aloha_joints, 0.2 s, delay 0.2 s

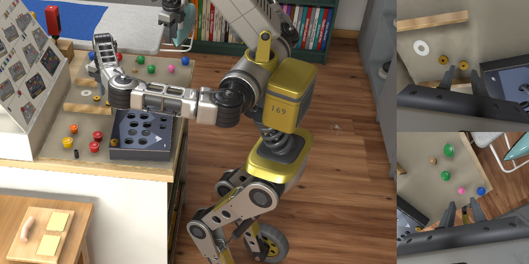R joints 118 39 -109 94 -68 88 50, 462 -180 1016, 0 1 -100, 2 -100 -1, 34. L joints 94 24 -94 71 -86 88 -41, 541 127 918, 0 0 -100, -100 -3 0, 37. Torso joints 364. Base. Camera -426 1359 2071, 34 -68 -65, -88 -47 4
[1.632, 0.414, -1.644, 1.236, -1.498, 1.544, -0.718, 0.34, 2.063, 0.679, -1.901, 1.646, -1.193, 1.533, 0.878, 0.31, 0.364, 0.000, 0.000, 0.000]

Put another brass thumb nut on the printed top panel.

[1.631, 0.412, -1.645, 1.235, -1.499, 1.542, -0.665, 0.34, 2.064, 0.679, -1.901, 1.647, -1.193, 1.532, 0.880, 0.31, 0.364, 0.000, 0.000, 0.000]
